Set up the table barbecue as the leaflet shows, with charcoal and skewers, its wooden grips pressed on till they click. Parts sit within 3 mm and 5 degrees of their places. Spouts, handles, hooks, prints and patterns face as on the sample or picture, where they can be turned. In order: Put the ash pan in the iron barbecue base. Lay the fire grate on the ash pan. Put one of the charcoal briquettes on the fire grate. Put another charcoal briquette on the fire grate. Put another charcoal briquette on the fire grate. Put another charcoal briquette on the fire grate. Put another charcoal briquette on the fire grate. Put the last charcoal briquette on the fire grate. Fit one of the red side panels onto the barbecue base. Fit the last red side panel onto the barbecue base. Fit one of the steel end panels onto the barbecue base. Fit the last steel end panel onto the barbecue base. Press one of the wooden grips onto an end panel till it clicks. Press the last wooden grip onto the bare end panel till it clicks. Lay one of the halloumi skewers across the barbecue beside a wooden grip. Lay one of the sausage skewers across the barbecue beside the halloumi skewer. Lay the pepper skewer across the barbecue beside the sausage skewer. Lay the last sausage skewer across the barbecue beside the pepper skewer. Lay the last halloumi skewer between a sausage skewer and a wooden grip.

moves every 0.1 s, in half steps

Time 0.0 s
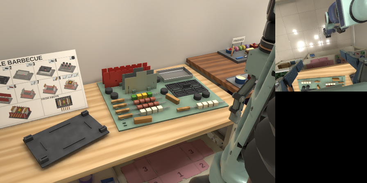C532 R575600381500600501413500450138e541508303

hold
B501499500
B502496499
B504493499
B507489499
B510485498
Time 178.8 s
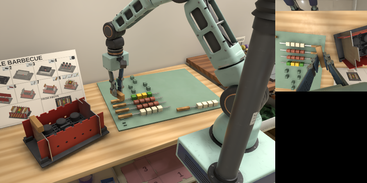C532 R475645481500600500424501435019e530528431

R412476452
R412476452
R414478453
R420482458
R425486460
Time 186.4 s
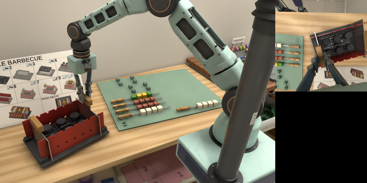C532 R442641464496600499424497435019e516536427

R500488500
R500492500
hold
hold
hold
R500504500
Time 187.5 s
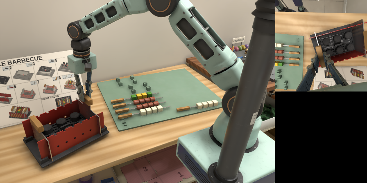C532 R443641464497600499424497435019e516536427

R500506500
R500508500
R500510500
R500512500
hold
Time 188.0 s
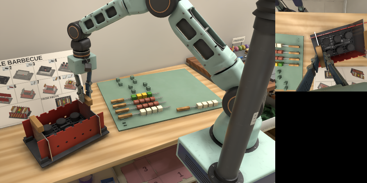C532 R443641464497600499424497435019e516537427

hold
R500506500
R502502499502500499500
R501498497503500497500
R503494497503500497500
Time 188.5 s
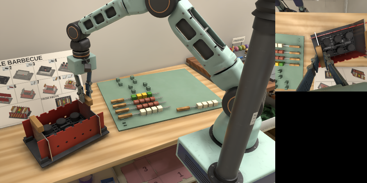C532 R443641464498600500424498435019e516536427

R501494497503500497500
R501496497503498497500
R499500498503498497500
R500500500
hold
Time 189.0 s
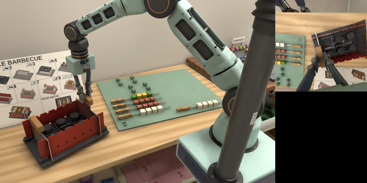C532 R443640464500600502424502434019e515536425

hold
R502502499
hold
R502504499
R502506499
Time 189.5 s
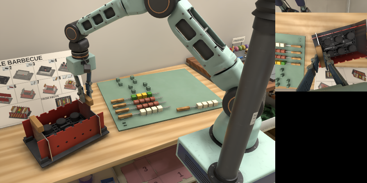C532 R443641464500600502424501434019e515536425

R500506500
R500508500
R500510500
R500512500
R501512502
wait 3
R500510500499502498500
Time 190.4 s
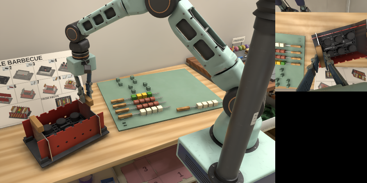C532 R443641463499600502425501434019e515536425

R500506500
hold
R500504500
R497504499
hold
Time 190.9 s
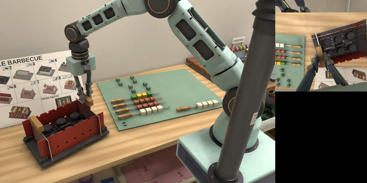C532 R443641463500600502424502435019e515536425

R497506499
R499508498
R500510500
R500512500
R500514500
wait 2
R500508500
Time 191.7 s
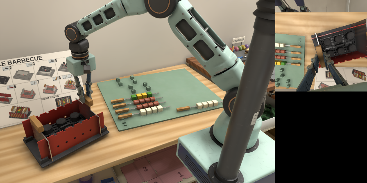C532 R443641463500600503424501435019e515536425

R500502500
R499502498
R497502499
hold
R497502499
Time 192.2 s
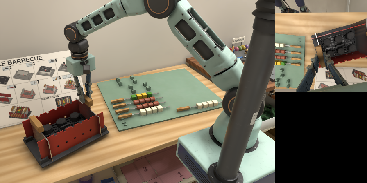C532 R443641463500600502424502435019e514537425

hold
R499500498
R499502498
R499504498
R500504500
R500504500
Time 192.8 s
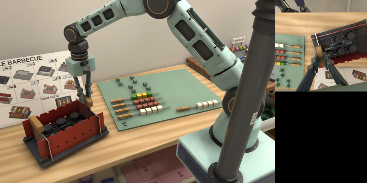C532 R443642463500600502424502435019e514537425

R501506502
hold
R503502501
hold
hold
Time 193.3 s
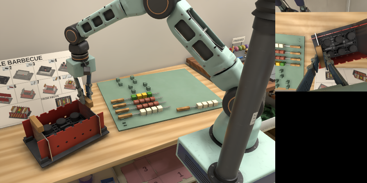C532 R443643463500600502424502435019e514537425

R500500500
hold
R500506500
R500514500
R500520500
R501520502
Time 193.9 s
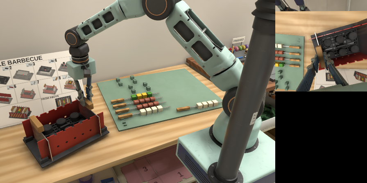C532 R443646463500600502424502435019e513538426

R500522500
R500526500
R500532500
R500534500
R501536502497500499500
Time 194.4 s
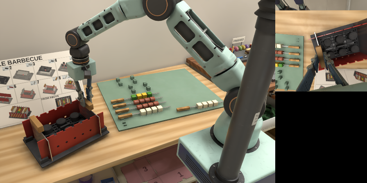C532 R443646463499600503424501435020e513538426

R501534502
R503524501
R502514499
R502504499
R500494500
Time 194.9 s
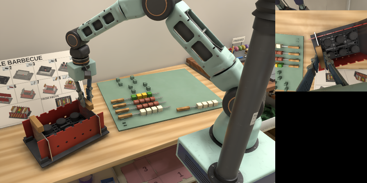C532 R443647463500600502424501435019e513538426

R500486500
R500482500
hold
hold
hold
R500498500
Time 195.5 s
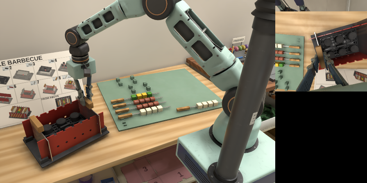C532 R443645463500600502424501435019e514538426

R500502500
R500504500
R500504500
R502502499498500501500
R502500499498500501510
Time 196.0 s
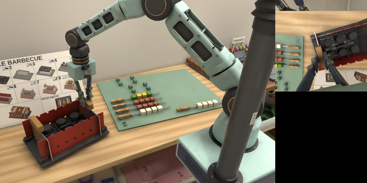C532 R443646464500600501424500435019e513538426

hold
R500498500
R500502500500500500500
hold
hold
hold
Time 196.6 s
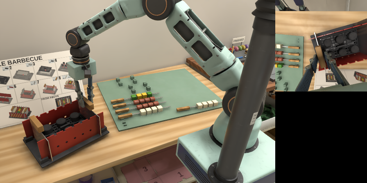C532 R443646463500600501424500435029e514538426

R500488500
R500472500
R500446500
R503428501500502500500
R510432505500512500500
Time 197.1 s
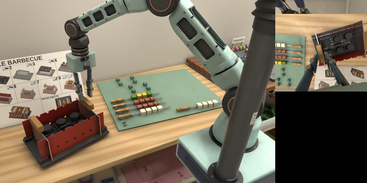C532 R443635463499600501424500435029e517534425

R520452508502522499500
R525480511504530499500
R527504510503534497500
R527518512503536497500
R528524514504536499500
